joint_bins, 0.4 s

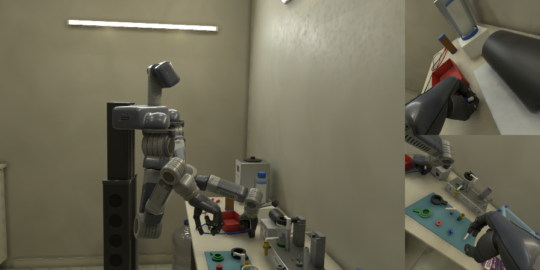R joints 107 13 -42 130 51 -115 -40, 273 -371 192, 0 0 -100, 99 16 0, 23, tips 15 28 124, 24 66 126, 7 66 125, -10 40 66, -21 40 59. L joints -63 57 78 47 -93 -89 121, 477 31 15, 8 1 -100, 15 -99 0, 0, tips 16 -46 122, 23 -53 126, 7 -49 125, -10 -43 55, -23 -42 51. Torso joints 594. Base. Camera 274 -1431 622, -2 99 -10, 100 3 2

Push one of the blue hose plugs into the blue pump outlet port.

128 128 128 128 128 128 128 61 128 128 128 128 128 128 128 128 128 128 128 128 128 128 128 128 128 128 128 128 128 128 42 128 139 130 128 117 128 128 116 128 128 129 131 129 130 130 128 128 128 128
